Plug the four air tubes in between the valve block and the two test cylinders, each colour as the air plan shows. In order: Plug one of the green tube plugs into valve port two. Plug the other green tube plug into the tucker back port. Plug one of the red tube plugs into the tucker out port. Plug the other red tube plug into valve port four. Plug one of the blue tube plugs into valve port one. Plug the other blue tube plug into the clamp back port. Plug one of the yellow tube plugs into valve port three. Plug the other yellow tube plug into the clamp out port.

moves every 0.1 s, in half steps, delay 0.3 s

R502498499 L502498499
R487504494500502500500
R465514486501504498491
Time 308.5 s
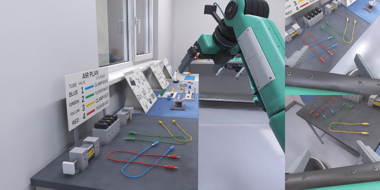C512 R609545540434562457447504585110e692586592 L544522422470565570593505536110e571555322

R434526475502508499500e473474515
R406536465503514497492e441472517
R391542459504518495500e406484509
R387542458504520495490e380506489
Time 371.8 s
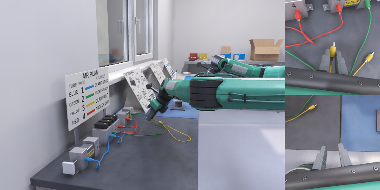C512 R581575571450587503506500600028e692549604 L504595524452582531553499585013e549538416

L419526440499470502500
L433528465499482502500
L450520486
L471510500
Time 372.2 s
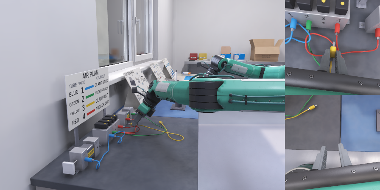C512 R581575571450587503506500600028e692549604 L484599508446583514526500597013e549540414

L487502501
hold
L501496498
hold
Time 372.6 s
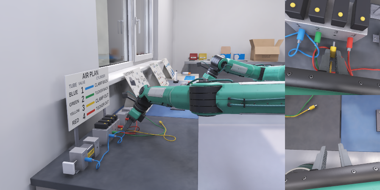C512 R581575571450587503506500600028e692549604 L478601508445583514525500597013e550543418

hold
L490498499501498498500
L481500501
L485500502
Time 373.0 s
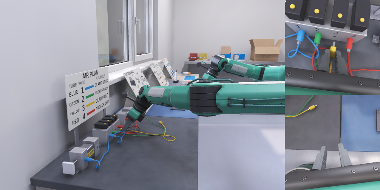C512 R581575571450587503506500600028e692549604 L478601508445583514525500597013e550543418

hold
L496496499
L494496498
L494498498
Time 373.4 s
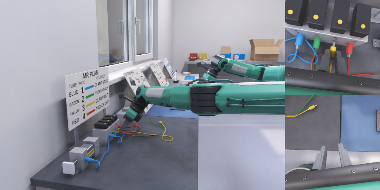C512 R581575571450587503506500600028e692549604 L475601509446583513524500597013e552544422

L494498498
L496498499
hold
hold
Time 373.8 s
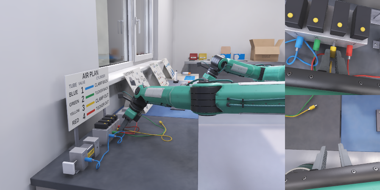C512 R581575571450587503506500600028e692549604 L474601509446583513524500597013e552544423

L492498500
L485498502
L483498501
L483498501
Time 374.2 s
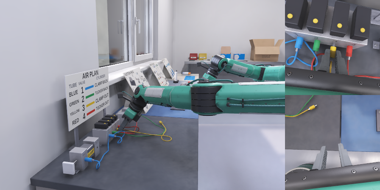C512 R581575571450587503506500600028e692549604 L473601510446583513524500597013e553544424

L483498501
hold
L498498499
L505498497
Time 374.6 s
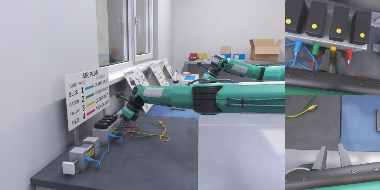C512 R581575571450587503506500600028e692549604 L471601510447584513524500597013e554545427

hold
hold
L505496497
hold
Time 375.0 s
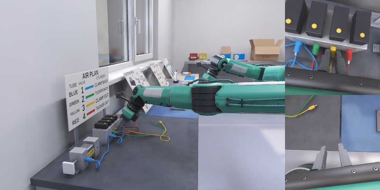C512 R581575571450587503506500600028e692549604 L471601510446583513524500597013e553544425

hold
L505496497500502500516
hold
hold
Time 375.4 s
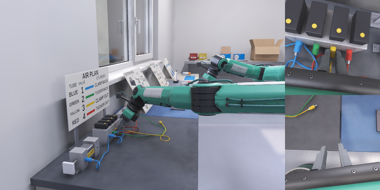C512 R581575571450587503506500600028e692549604 L471601510446583513524500597013e553544425

L501498496
L503496497
L512482495
L524464494
L546448500500510500500
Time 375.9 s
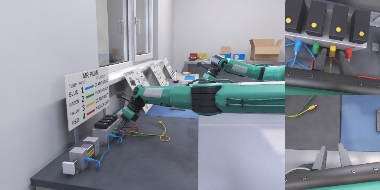C512 R581575571450587503506500600028e692549604 L472601510446583514525500597029e553544425

L565444512501522498500
L578462534501534498500
L586486557500546500500
L585500568500552500500
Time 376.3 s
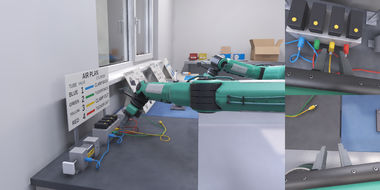C512 R581575571450587503506500600028e692549604 L481592511447583518532500595029e550538417

L582502565501556498500
L580502562501558498500e504512514
Re496502499 L580502562500558500500e507510519
L582502565502556501500
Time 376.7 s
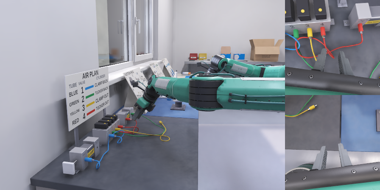C512 R581575571450587503506500600028e692549604 L498591524457583535564500577029e549539415

L584506565502554499500
L582512565501548498500
L577526559500542500500
L556534543502526501500
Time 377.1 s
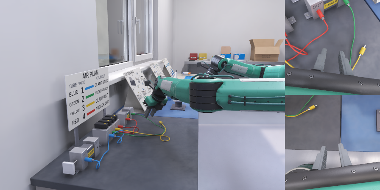C512 R581576571450587503506500600028e692548604 L514592536473583548587500548029e551541420

L535536524502512501500
L516520509
L506506500
L501498496500500500500
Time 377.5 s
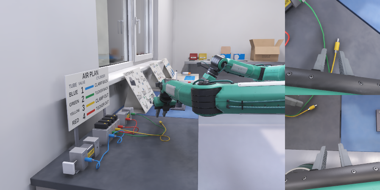C512 R581575571450587503506500600028e692549604 L528599548486583554597500524029e554547427

hold
hold
L499524512500502500500
L497548526
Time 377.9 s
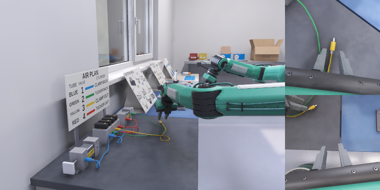C512 R581575571450587503506500600028e692549604 L528600549487583554597500524029e555548428

L497544524
L498522514
L499508504
L500504500500500500471
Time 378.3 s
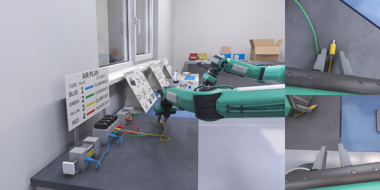C512 R581576571450587503506500600028e692549604 L527608553487583554597500523029e558552433

hold
hold
hold
L501496498
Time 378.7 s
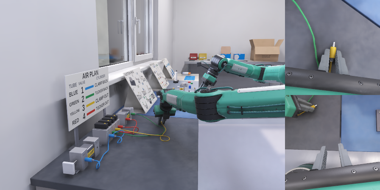C512 R581575571450587503506500600028e692548604 L527609554488583554597500523013e559553435

L498478493
L494452486500496500500
L483428466502490501500
L470422444502482501500
L454448419500476500500
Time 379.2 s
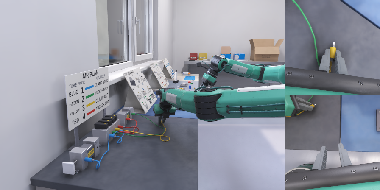C512 R581576571450587503506500600028e692549604 L526602552486583554597500525012e558550433

L446478404500472500500
L442496396500468500500
L442500394498466499500
L442500394498464499500
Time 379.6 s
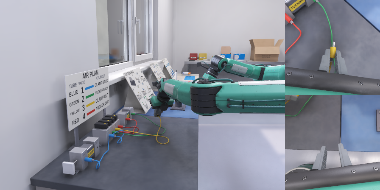C512 R581575571450587503506500600028e692549604 L516594534476583551591500542012e550543418

L442500394500462500500
L442500394500462500500
L441502394500460500500
L440500396500460500500e495490443
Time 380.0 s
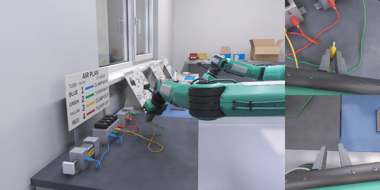C512 R581575571450587503506500600028e693548604 L503594512463583542576500565012e546541401

Re496502501 L442500396498462499500e500490448
L442498396498464499500e500494450
L442500394500464500500e502496449
L441502392500466500500
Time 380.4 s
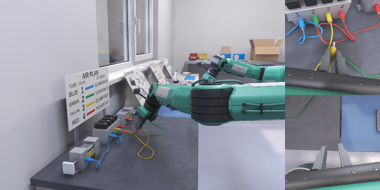C512 R581575571450587503506500600028e692549604 L490594490453583530554500584013e545539387

L442502394500470500500
L441516400500474500500
L441522413500480500500
L447526444500488500500
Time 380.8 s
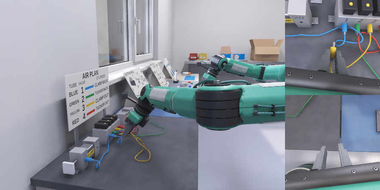C512 R581575571450587503506500600028e693548604 L479595470448583519535500594013e546539375

L457522477499494502500
L472514496
L487502501
hold
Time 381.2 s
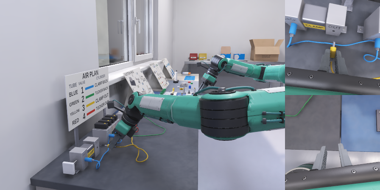C512 R581575571450587503506500600028e693548604 L467601458446583514524500597013e546542372

L501496498500500500500
hold
hold
hold
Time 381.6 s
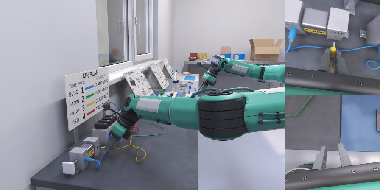C512 R581575571450587503506500600028e693548604 L466601458446583514524500597013e546542374

hold
hold
hold
L489500501
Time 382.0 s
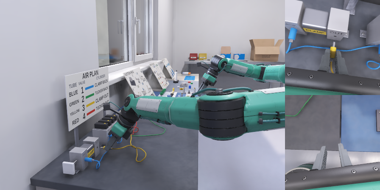C512 R581575571450587503506500600028e693548604 L466601458446583514524500597013e546542374

L481502503
L484502504
L494498500
L496496499
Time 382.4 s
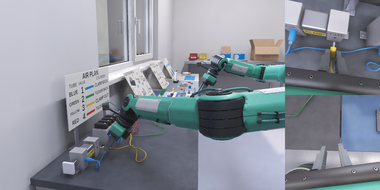C512 R581575571450587503506500600028e693548604 L463602459446583514524500597013e546543376

L494496500
L493498502
L494500500
hold
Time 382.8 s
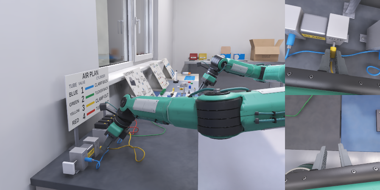C512 R581575571450587503506500600028e693548604 L462601459446583514524500597013e546543377

hold
hold
L492498500
L485498502
L482498503
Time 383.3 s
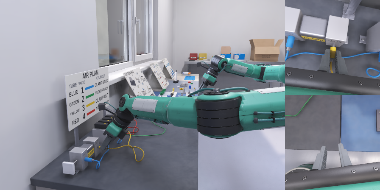C512 R581575571450587503506500600028e693548604 L461601460446583513524500597013e546543378

L482498503
L482498503
L489498501
L498498499
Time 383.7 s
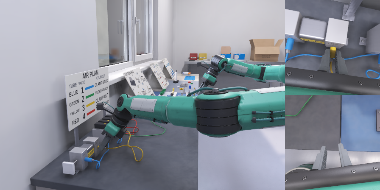C512 R582575571450587503506500600028e693548604 L459601460447584513524500597013e546543381

L505498497
hold
L505498497
hold
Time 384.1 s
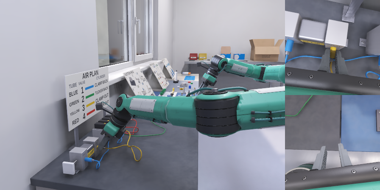C512 R581576571450587503506500600028e693548604 L459601460446583513524500597013e546543380

hold
L505498497500500500515
hold
hold
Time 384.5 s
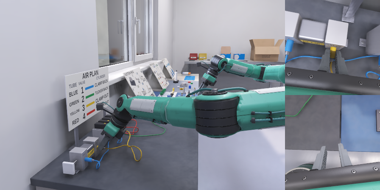C512 R581575571450587503506500600028e693548604 L459601460446583514524500597013e546543380

hold
L502496499
L511482497
L523464492500500500508e498476485
L540440484501500498500
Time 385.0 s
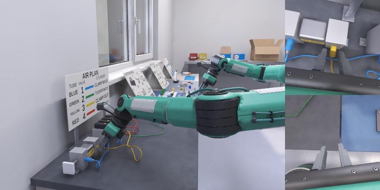C512 R581575571450587503506500600028e693548604 L459601460446583513524500597028e546543379

L554424478501500496520
L567418467499500496500
L575422457498500493515
L578424453498500493500
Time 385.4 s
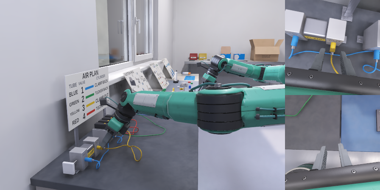C512 R581576571450587503506500600028e693548604 L465592458446583514524500597046e546536371

L575426455500500494504
L560442463500500494500
L543458473
L523478484
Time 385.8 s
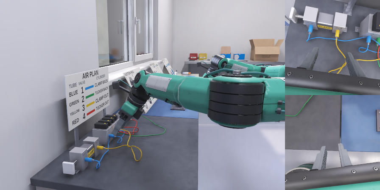C512 R581575571450587503506500600028e693548604 L481576450449585513524500597070e550528357

hold
hold
hold
hold
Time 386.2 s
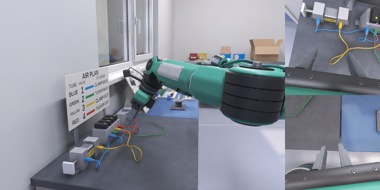C512 R581575571450587503506500600028e693548604 L489569445451586513525500597070e552526352

L502498499
hold
hold
hold
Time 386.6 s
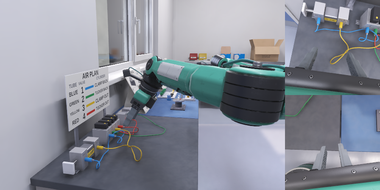C512 R581575571450587503506500600028e693548604 L489569445451586513525500597070e552526352

hold
hold
hold
hold
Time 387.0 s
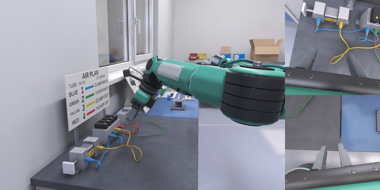C512 R581575571450587503506500600028e693548604 L489569445451586513525500597070e552526352

hold
hold
hold
hold
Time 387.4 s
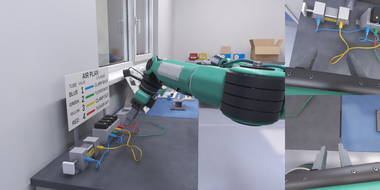C512 R581575571450587503506500600028e693548604 L489569445451586513525500597070e552526352

done
